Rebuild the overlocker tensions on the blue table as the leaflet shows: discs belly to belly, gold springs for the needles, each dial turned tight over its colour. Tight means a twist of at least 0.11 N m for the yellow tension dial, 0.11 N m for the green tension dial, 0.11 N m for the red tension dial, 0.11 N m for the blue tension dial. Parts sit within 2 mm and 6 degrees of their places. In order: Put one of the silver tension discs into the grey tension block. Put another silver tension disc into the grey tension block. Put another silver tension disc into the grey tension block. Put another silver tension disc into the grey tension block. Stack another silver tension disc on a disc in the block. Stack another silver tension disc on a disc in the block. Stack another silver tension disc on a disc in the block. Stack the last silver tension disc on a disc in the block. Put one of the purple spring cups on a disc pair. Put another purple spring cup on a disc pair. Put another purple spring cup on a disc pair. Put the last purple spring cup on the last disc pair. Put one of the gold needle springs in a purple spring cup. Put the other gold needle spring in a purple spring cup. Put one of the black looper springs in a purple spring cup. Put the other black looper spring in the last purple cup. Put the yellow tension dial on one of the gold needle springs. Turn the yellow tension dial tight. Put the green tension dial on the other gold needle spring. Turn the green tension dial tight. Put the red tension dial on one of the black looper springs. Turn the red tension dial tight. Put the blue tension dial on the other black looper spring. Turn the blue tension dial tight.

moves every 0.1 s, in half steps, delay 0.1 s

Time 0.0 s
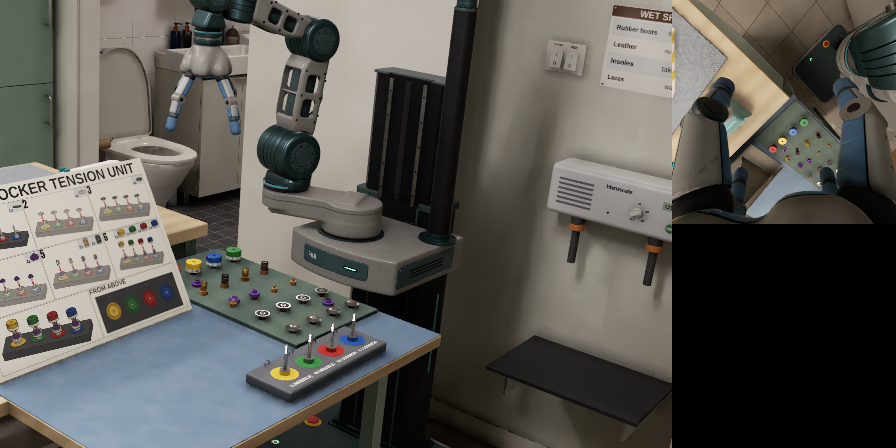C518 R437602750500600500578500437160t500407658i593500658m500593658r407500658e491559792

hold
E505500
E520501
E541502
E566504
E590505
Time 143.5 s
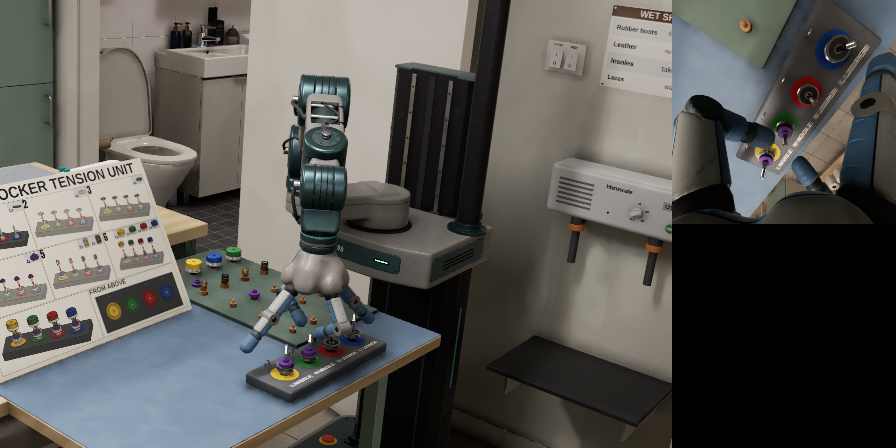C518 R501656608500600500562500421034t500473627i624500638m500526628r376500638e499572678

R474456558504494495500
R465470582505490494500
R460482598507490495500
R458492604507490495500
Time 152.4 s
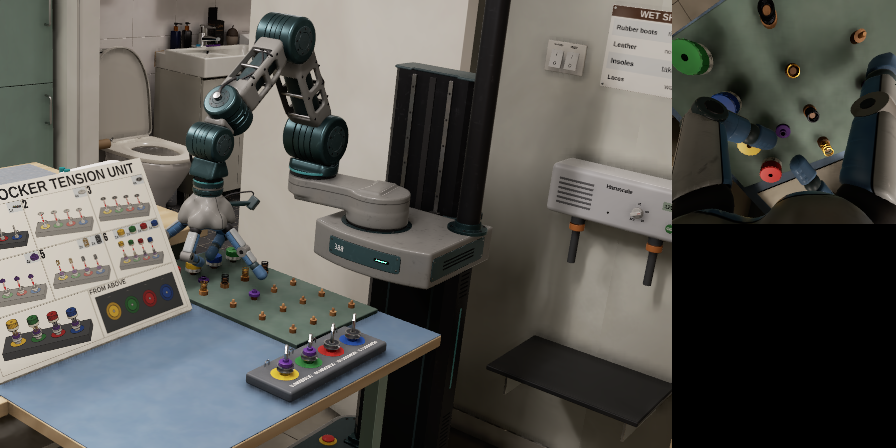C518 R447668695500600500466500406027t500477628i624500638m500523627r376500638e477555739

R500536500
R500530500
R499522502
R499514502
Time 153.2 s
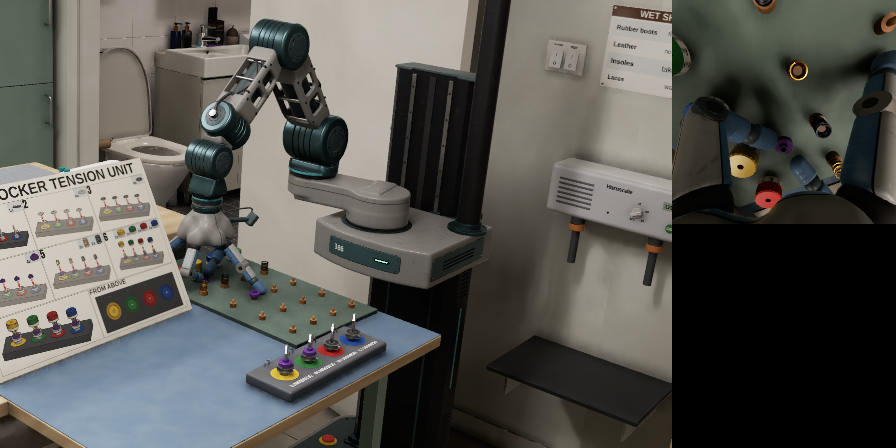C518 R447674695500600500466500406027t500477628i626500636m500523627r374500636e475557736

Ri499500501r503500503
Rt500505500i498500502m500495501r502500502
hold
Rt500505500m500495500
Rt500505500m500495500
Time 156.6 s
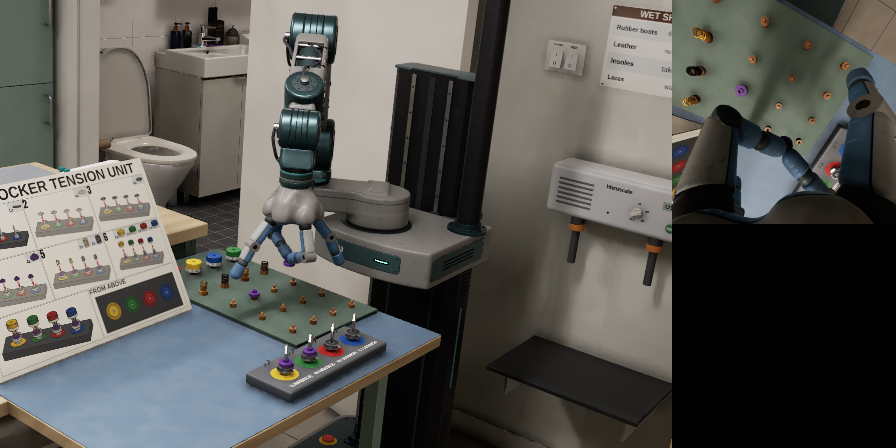C518 R493649657500600501558501418002t500490627i607500651m500511627r393500651e494552719

R547500412498460499500e515528427
R542502408500460500500e517534427
R540504409499462502500
R537508412497464500500
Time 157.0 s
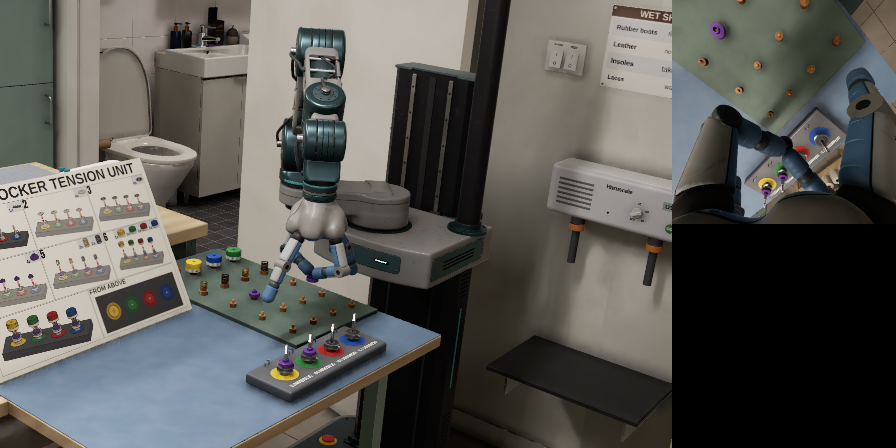C518 R503649638500600501578501438002t500490627i607500651m500511627r393500651e498559703

R534512419498466499500
R527518434498470499500
R519524451497476500500
R512524469497486500500
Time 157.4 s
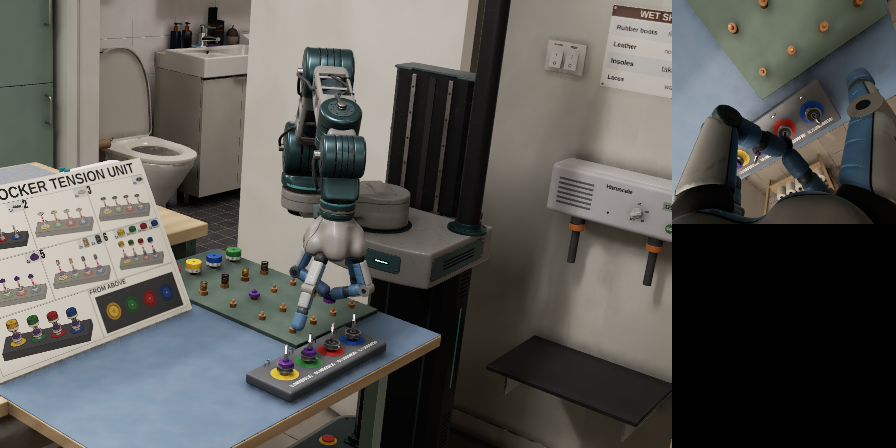C518 R510652623500600501591500458002t500490627i607500651m500511627r393500651e502565690

R504522485499494502500
R501518496
R500514500
hold
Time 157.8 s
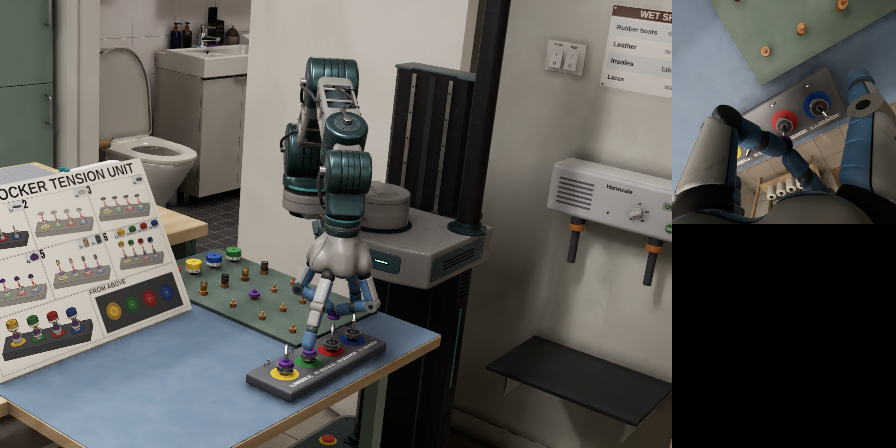C518 R511656620500600501593501462002t500490627i607500651m500511627r393500651e503567687

R500502500498500499500
hold
hold
hold
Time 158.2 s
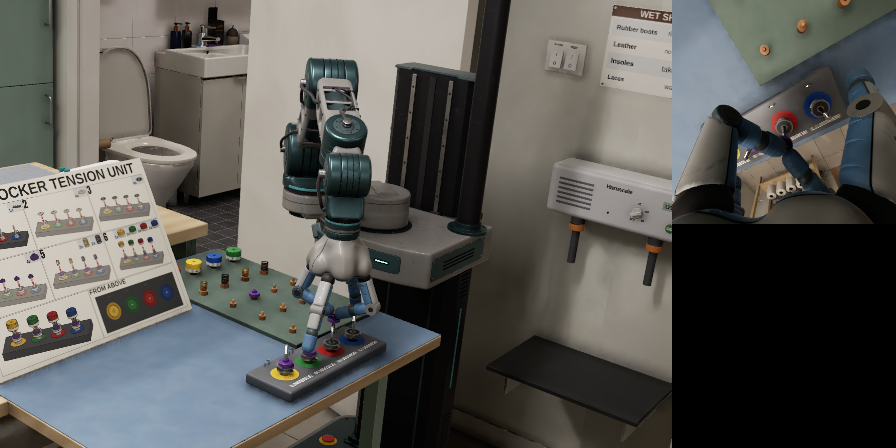C518 R511657620500600500593500462002t500490627i607500651m500511627r393500651e502567687

hold
R499502502
R499504502
R500508500
R500508500
R500508500
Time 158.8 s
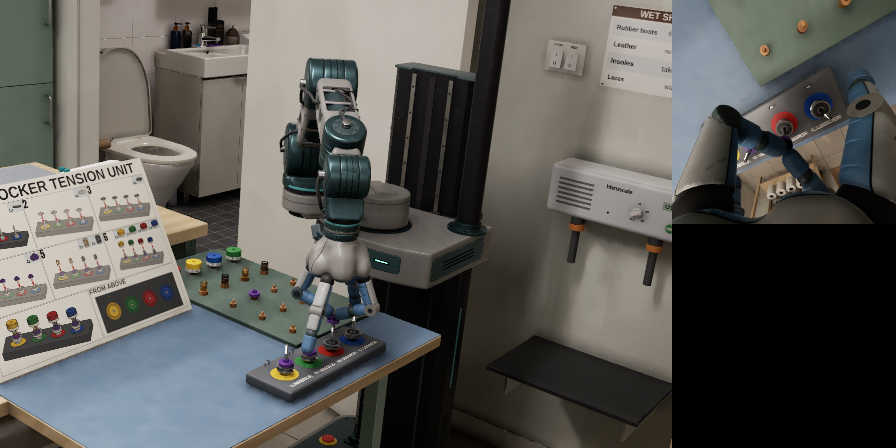C518 R511658620500600500593500462002t500490627i607500651m500511627r393500651e502567687

R500508500
R500506500
hold
hold
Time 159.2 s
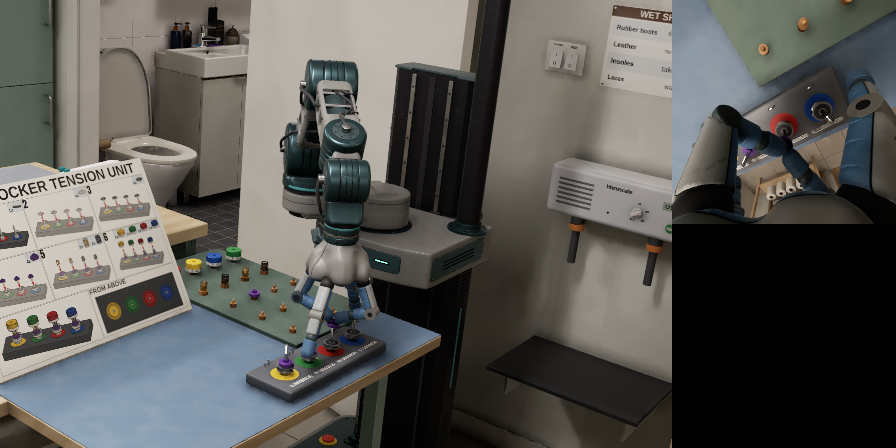C518 R511659620500600500593500462002t500490627i607500651m500511627r393500651e502568687

R500508500
R500518500i502500499m500499499r498500499
R500526500i504500498r497500498
R500528500t500501499i506500497r495500496
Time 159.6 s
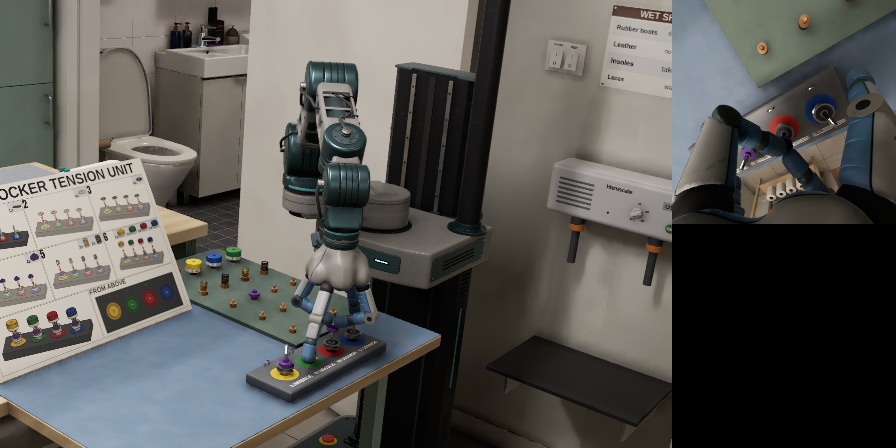C518 R511662620500600500593500462002t500490627i609500650m500511627r391500650e502569686

R499524502i506500496m500499500r494500495
R499518502i506500495r493500495
R500510500i506500495m500499500r493500495
Rt500500501
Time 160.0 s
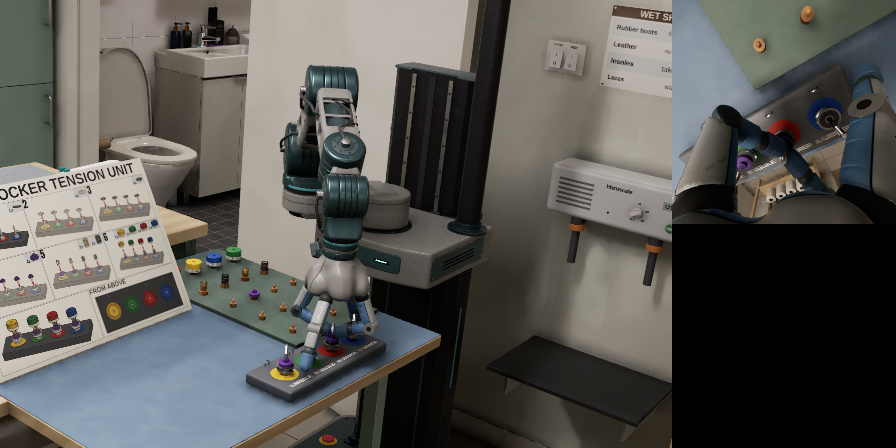C518 R511666620500600500593500463002t500490627i616500645m500511627r384500645e503570685

hold
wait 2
Rt500500499i499500501m500500499r501500500
Rt500498499m500502500
Rt500496499m500505500
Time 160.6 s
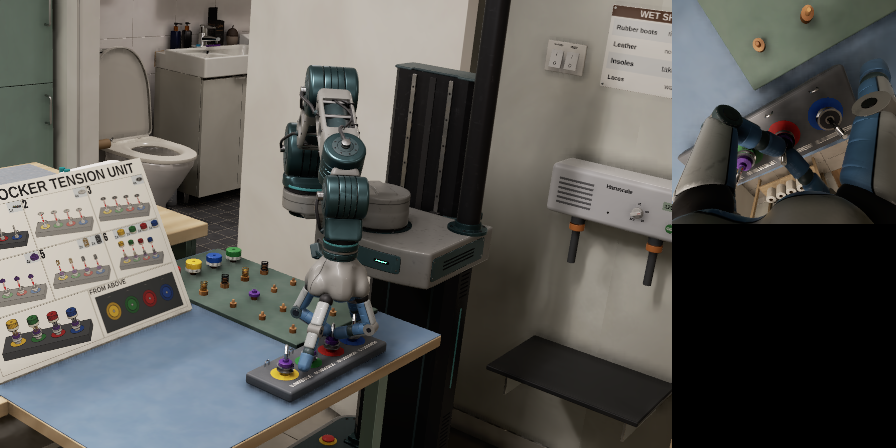C518 R511666620500600500593500462004t500489627i618500643m500512627r383500643e503570685

Rt500489500i502500499m500511500r498500499
Rt500484500i504500497m500517500r497500498
Ri505500496m500513500r496500497
Rt500492500i504500496r496500496
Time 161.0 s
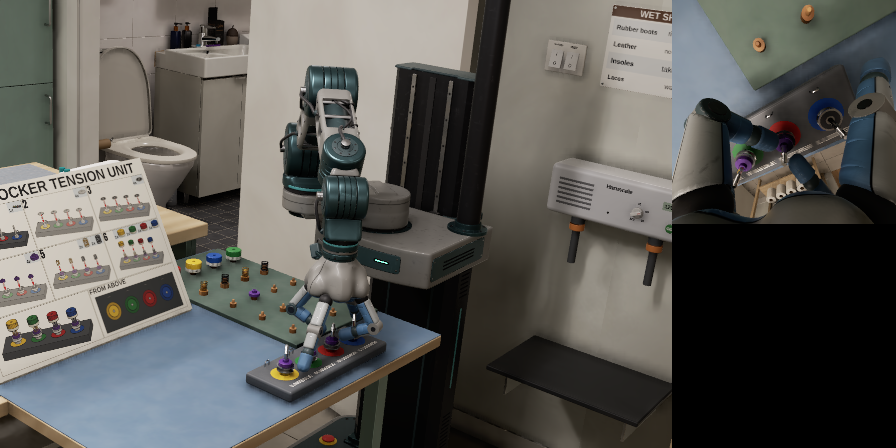C518 R511666620500600500593500462033t500474627i621500641m500526628r380500642e503570685

Rr496500497
Ri502500498
R500494500
R500484500
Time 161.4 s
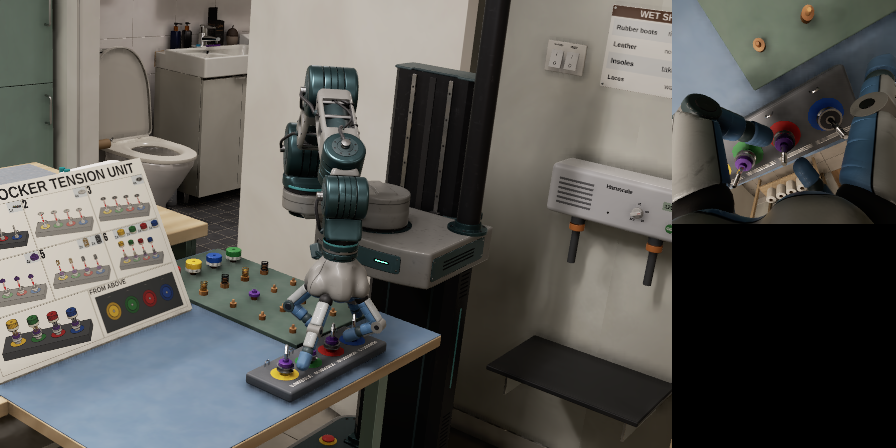C518 R511666620500600500593500462039t500471627i623500639m500529628r376500638e503570685

R500468500
R500450500
R495436509502498501500
R488430521502496501500e493474535
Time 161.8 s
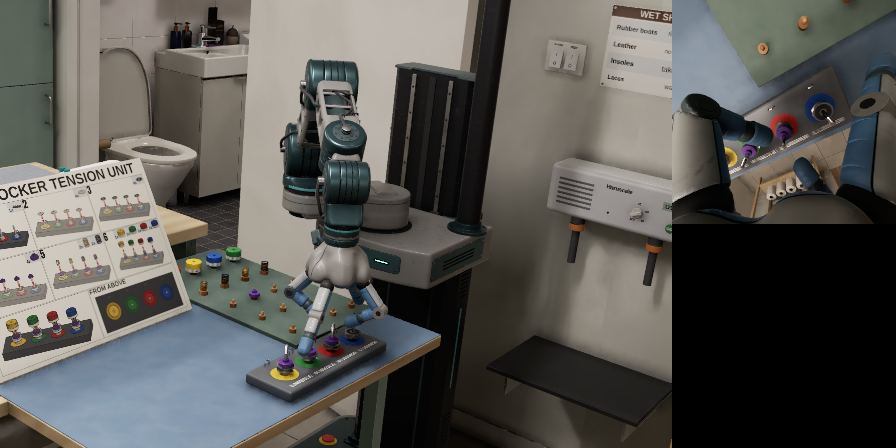C518 R511656620500600500593500463039t500471627i624500639m500529628r376500638e502566688

R476438540500494500500e484472549
R461452561500492500500e477470564
R453468575501492498500
R452482577501492498500
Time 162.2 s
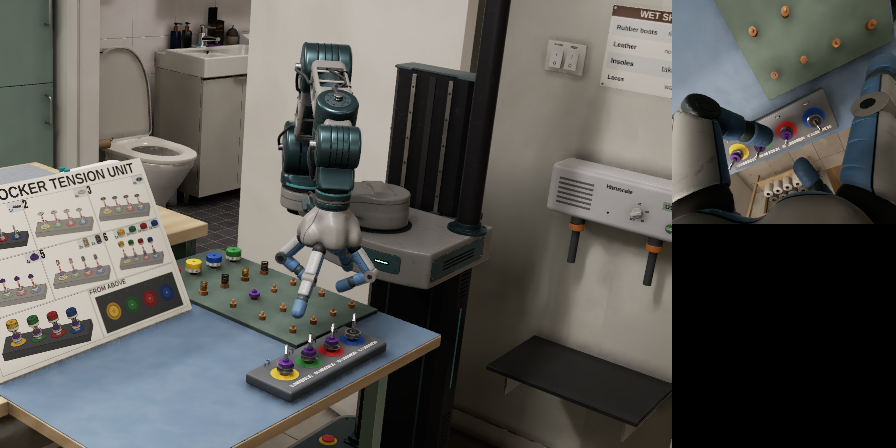C518 R503646632500600500595500468039t500471627i624500639m500529628r376500638e498560701

R456492567502494501500
R465498554502494501500
R475500541
R482500529501496498500
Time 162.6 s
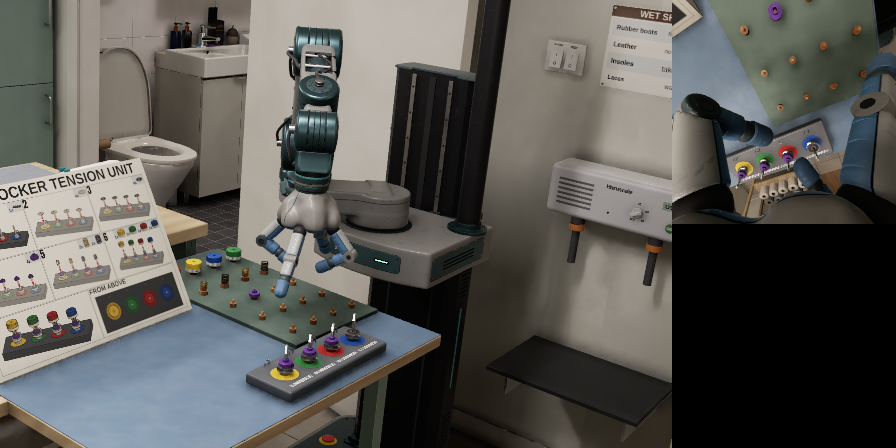C518 R496645644500600499596500472039t500471627i624500639m500529628r376500638e494555712

R489500517
R497500507
R499500502
hold
hold
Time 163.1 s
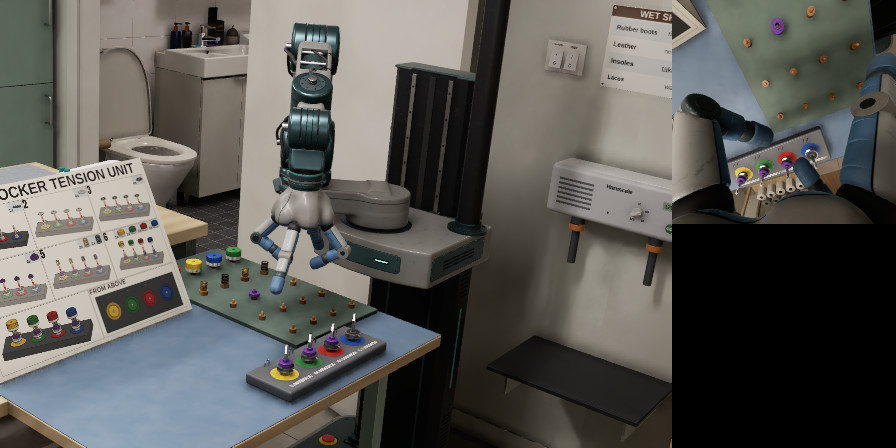C518 R494645646500600500596500473039t500471627i624500639m500529628r376500638e494555714

Rt500498504i499500501m500502504r501500501
Rt500486519i492500507m500514519r508500507
Rt500466529i481500514m500538530r519500514
Rt500447525i474500516m500553526r526500516
Rt500450511i477500513m500547514r524500513
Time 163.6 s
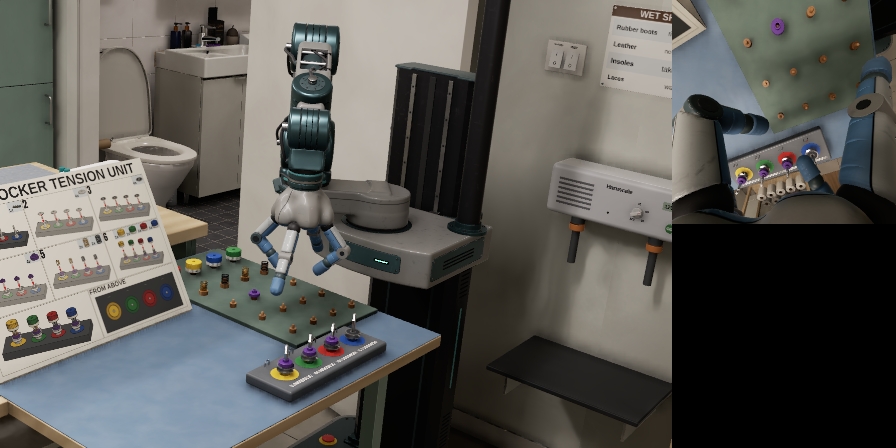C518 R494645646500600500596500473083t500448652i613500647m500550651r387500647e494555713

Ri485500507
Rm500516498r507500503
Rm500508498
hold
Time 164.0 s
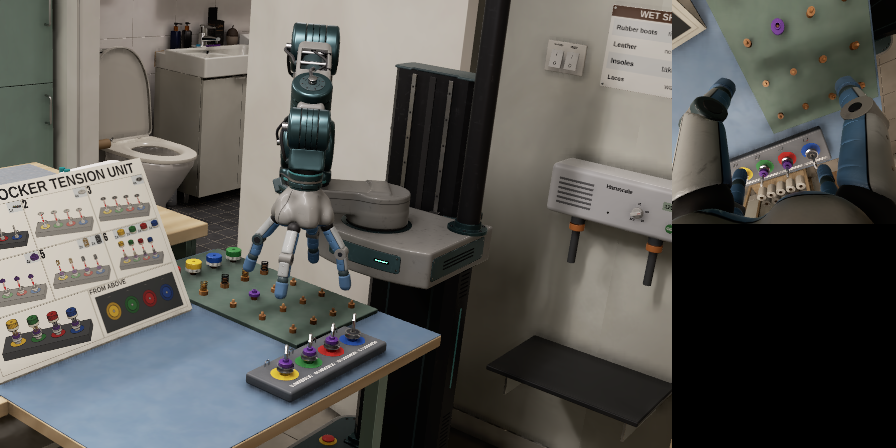C518 R494645646500600500596500473160t500407657i594500657m500590658r406500657e494555713

R496500505t500512500i487500500m500489499r513500500
R490500515m500489500
R482500529t500511500i488500500m500489500r512500500
R473500543t500511500i489500500m500489500r511500500
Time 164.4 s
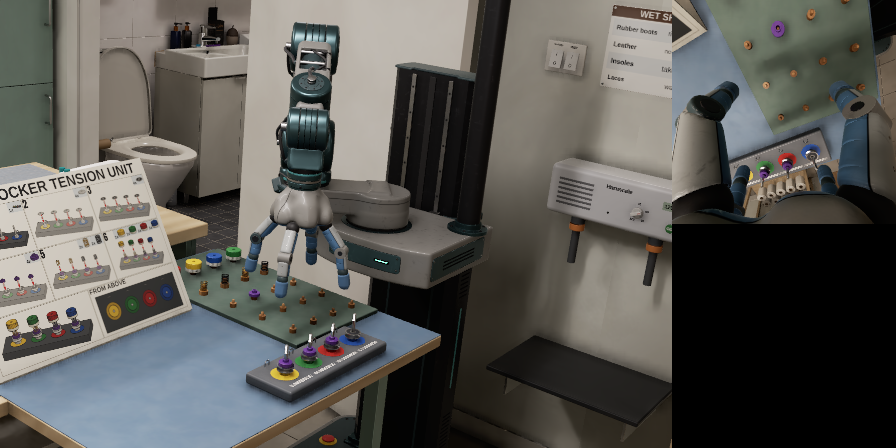C518 R493645648500600500596500473146t500418658i583500658m500583658r417500658e493554716

R466500552t500512500i488500500m500489500r512500500
R464500558t500511500i488500500m500489500r512500500
R464502558t500511500i489500500m500490500r511500500
R464504558502498501500t500511500i489500500m500489500r512500500
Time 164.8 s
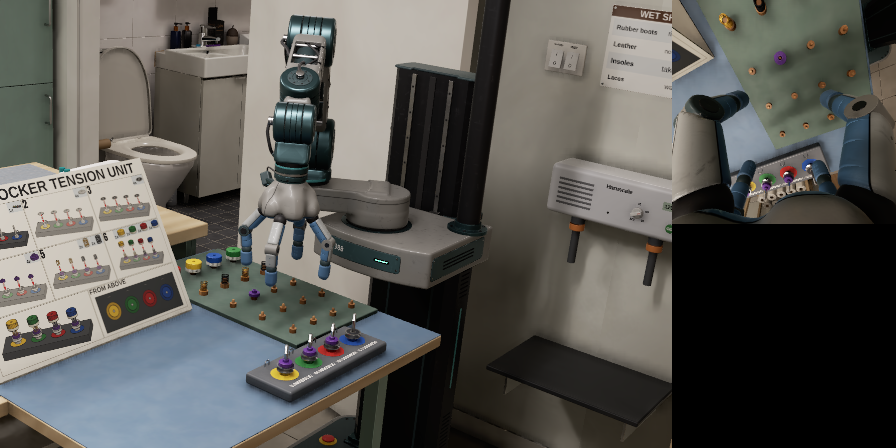C518 R486645659500600500596500473121t500431658i570500658m500571658r430500658e491551726

R464508558t500511500i488500500m500489500r512500500
R465512557t500511500i489500500m500489500r512500500
R465520554t500512500i488500500m500489500r512500500
R468530549t500512500i488500500m500489500r512500500
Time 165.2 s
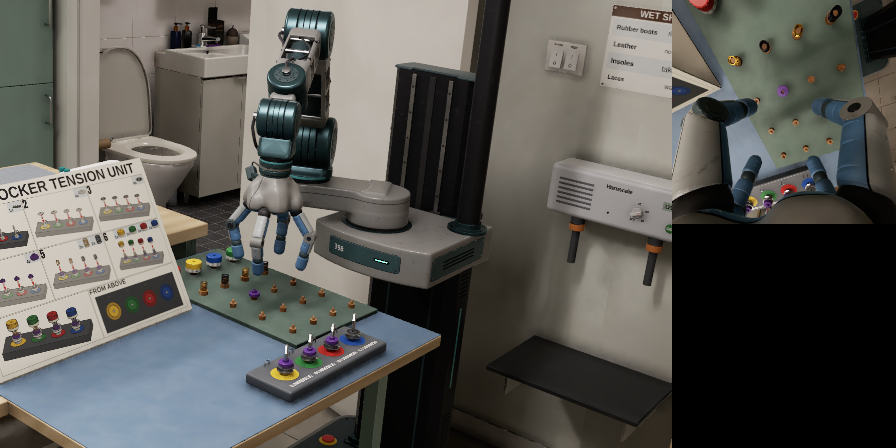C518 R478647671500600500596500474095t500444658i557500658m500559658r443500658e490549735

R477538538500500500500t500512500i488500500m500488500r512500500
R487540523t500513500i488500500m500487500r512500500
R491536511t500513500i487500500m500487500r512500500
R496528505t500513500i487500500m500486500r513500500
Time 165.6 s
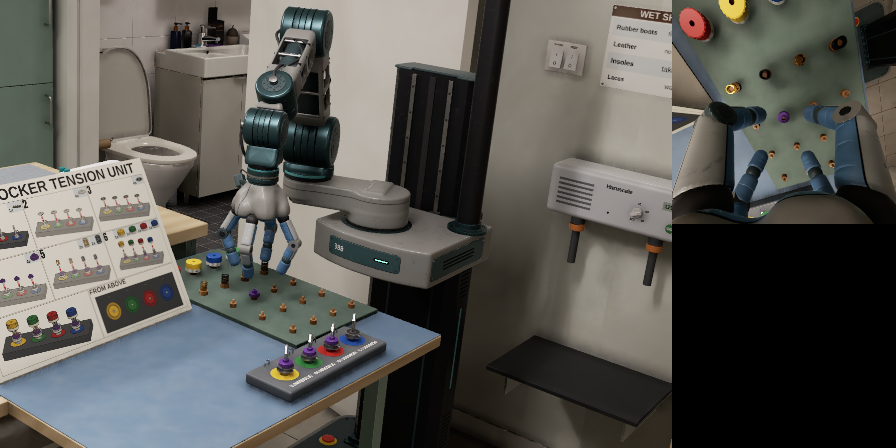C518 R474655677500600500597500474066t500460658i544500658m500545658r457500658e488550735

R499518502t500511500i487500500m500486500r513500500
R500512500t500506500i489500500m500488500r511500500
R501506498t500504500i494500500m500493500r506500500
Rt500504499i496500499m500495499r504500499
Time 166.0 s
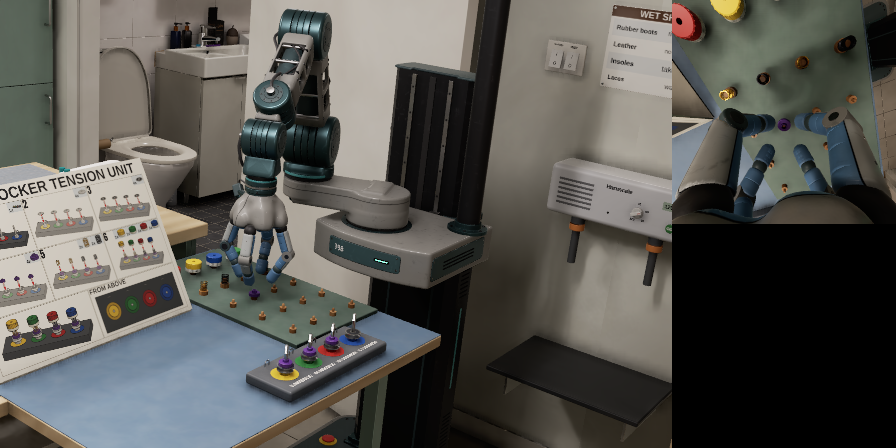C518 R474659678500600500596500474039t500472658i529500658m500530658r471500658e488551734

R500500500t500501500r502500500
hold
Rt500499500i499500500
hold
hold
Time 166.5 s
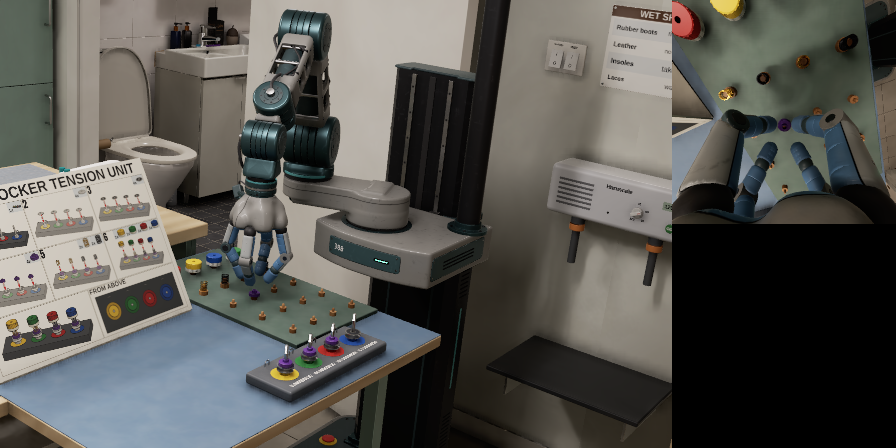C518 R474659678500600500596500474034t500474658i527500657m500526657r474500658e488551734

R500512500e499510494
R500524500e499514494
R502534501e497514485
R500536500500498500500
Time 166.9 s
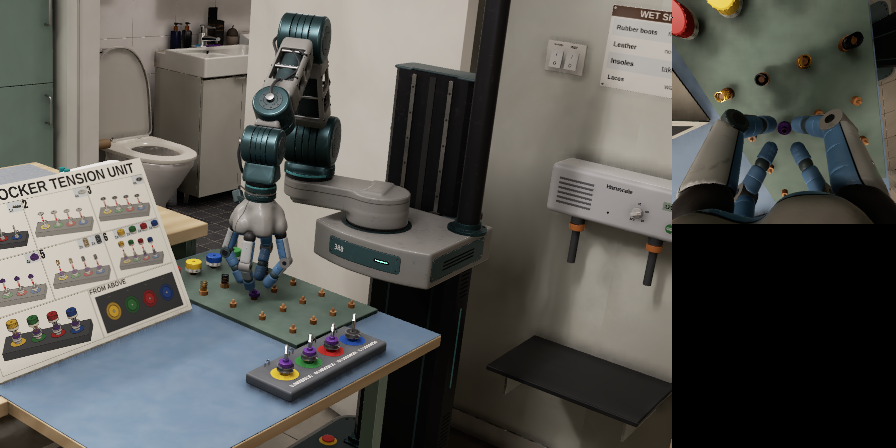C518 R474663678500600500596500474034t500473657i526500657m500526657r474500658e488553732

R500530500
R500522500
hold
hold
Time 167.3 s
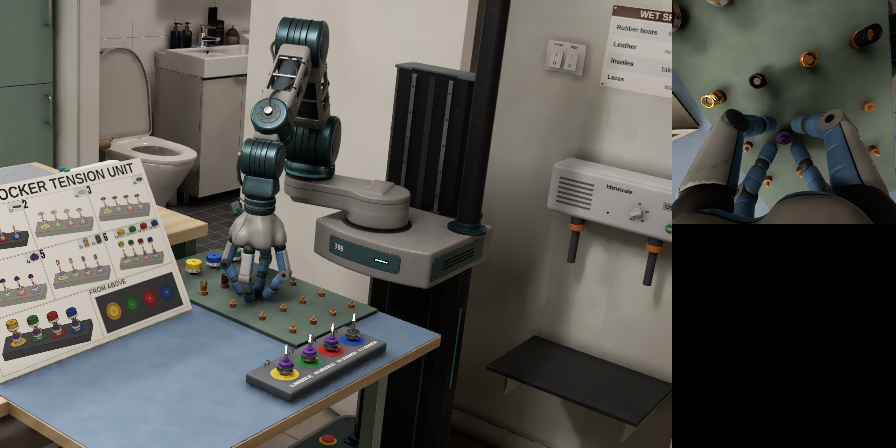C518 R474668678500600500597500475034t500473657i526500657m500526657r474500658e487554729

hold
R500500500
hold
Rt500505500i495500500m500495500r506500500
hold
Rt500505500r506500500
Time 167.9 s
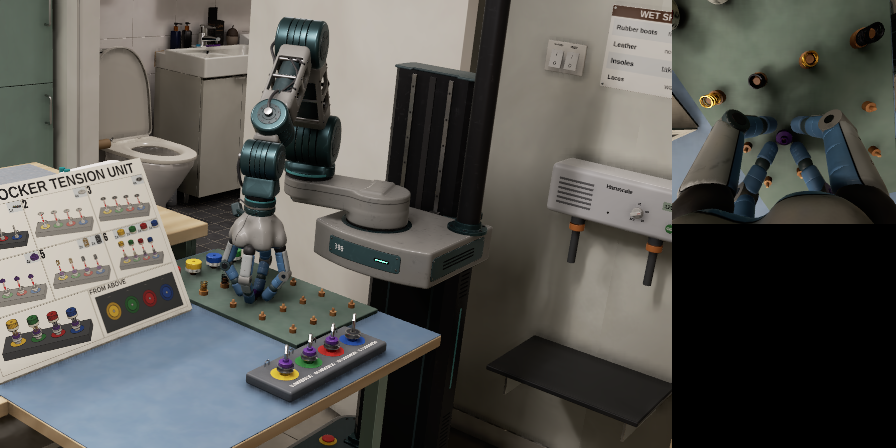C518 R474668678500600500597500475027t500477658i523500657m500523657r477500658e487554729

Rt500505500i495500500m500495500r506500500
Rt500505500i495500500m500495500r506500500
Rt500505500i495500500m500495500r506500500
Rt500505500i495500500m500498500r501500499
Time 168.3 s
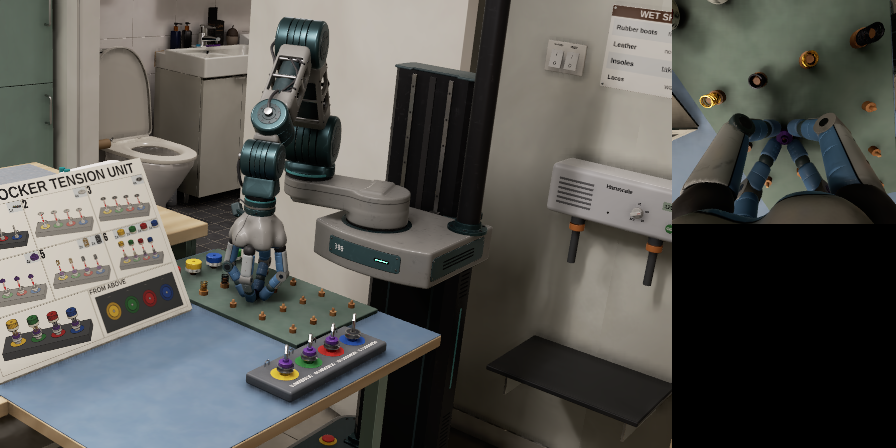C518 R474668678500600500597500475018t500482658i519500658m500519658r482500659e487554729

Rt500502498i497500498m500496498r505500497
Rt500505497i492500496m500492496r510500495
Rt500504497i494500496r509500496
R500496500t500503498i495500497m500495497r507500497
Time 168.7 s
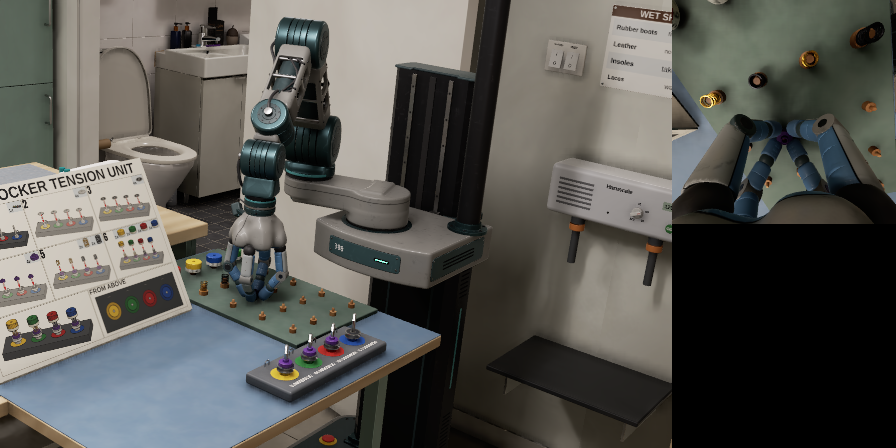C518 R474668678500600500597500475016t500483657i518500657m500518657r483500658e487554729

R500488500t500503499
R500480500i495500498
R500476500
R501464498
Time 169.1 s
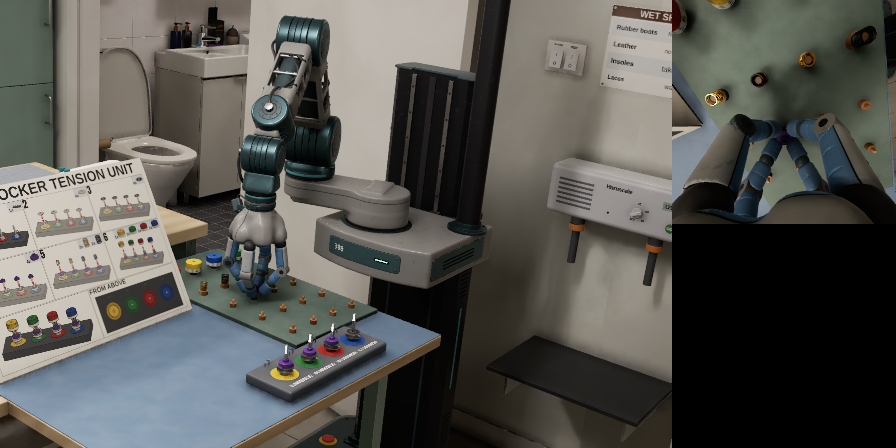C518 R474664678500600500597500475017t500483657i519500657m500518657r483500658e487553731

R504448495500496500500
R514436486500492500500
R531430471500488500500
R549438452501484498500t500504498i494500497m500494498r508500497
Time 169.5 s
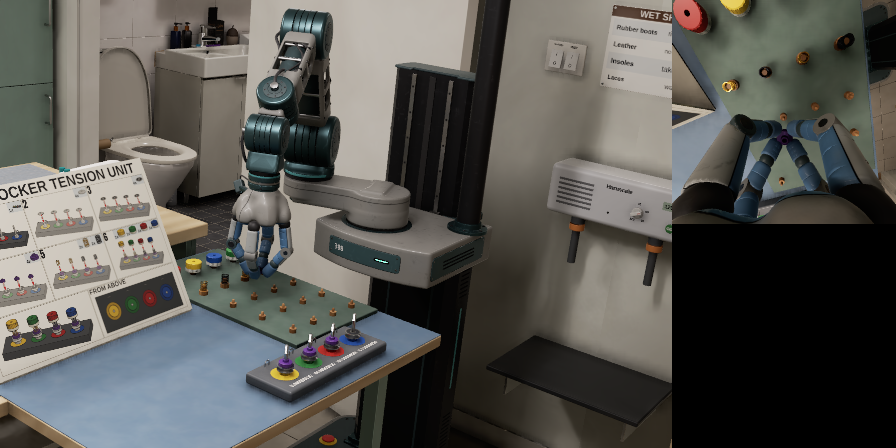C518 R477652675500600500598500479017t500483657i519500657m500518657r483500658e490550735

R563454438501482498500i493500497m500493497r508500496
R573474428501482498500i492500497r509500496
R578488422500484500500
R578496422500484500500
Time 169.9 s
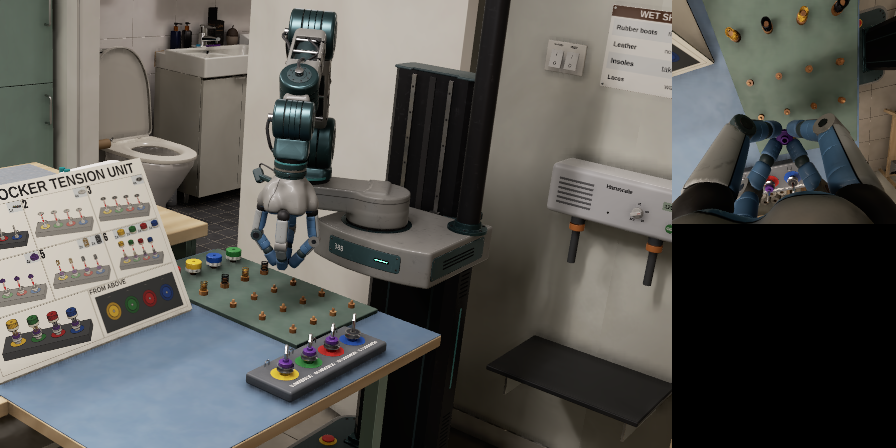C518 R491645660500600500600500492016t500483657i518500657m500518657r483500658e493550726

R578500422500484500500e524522435
R580502423500482500500
R578504424500482500500
R573508428498484499500
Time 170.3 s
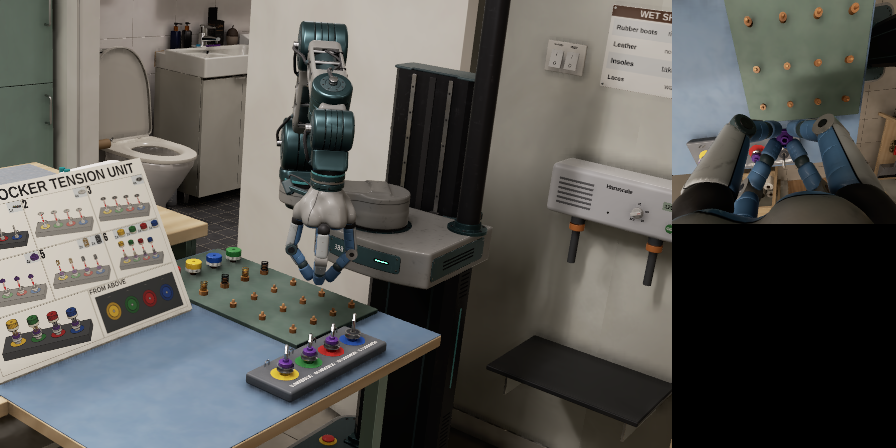C518 R508645645500600501600500504016t500483657i518500657m500518657r483500658e499555711

R563512438498486499500
R550516450498488499500
R537522463498492499500
R523524478497494500500
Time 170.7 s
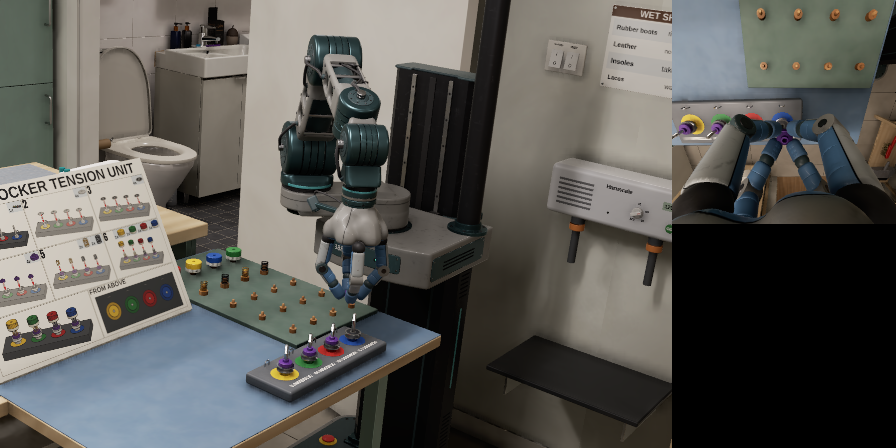C518 R519649634500600501599500513016t500483657i518500657m500518657r483500658e504559699

R510520490
R504516498
R500512500500500500500
R500508500
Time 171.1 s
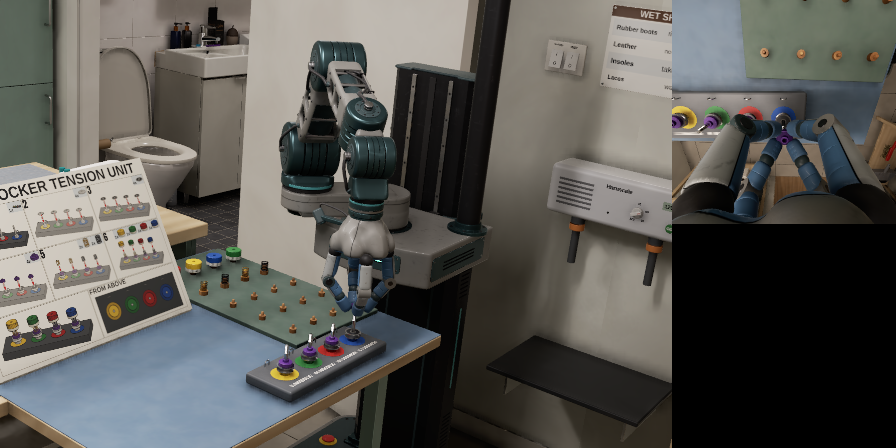C518 R521652632500600500599500514016t500483657i518500657m500518657r483500658e505561698

hold
hold
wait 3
R498502499
R497504498
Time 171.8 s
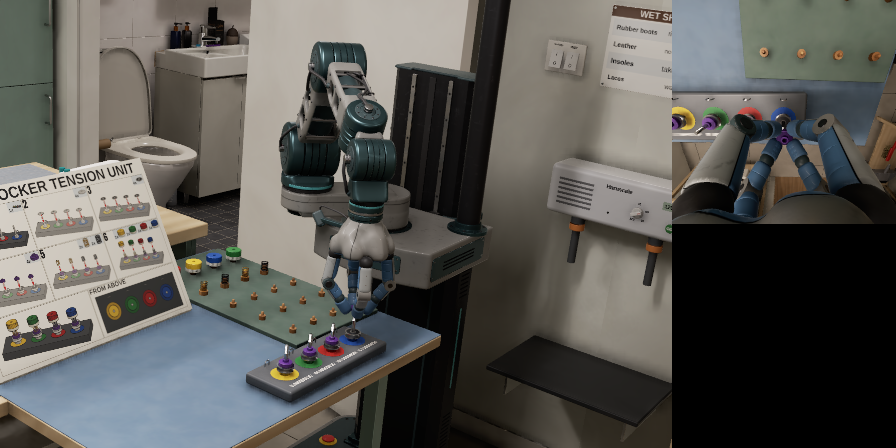C518 R521653632500600500599500514016t500483657i518500657m500518657r483500658e505561697

R497506498
R498508499i492501496r508501496
R500508500
R500508500
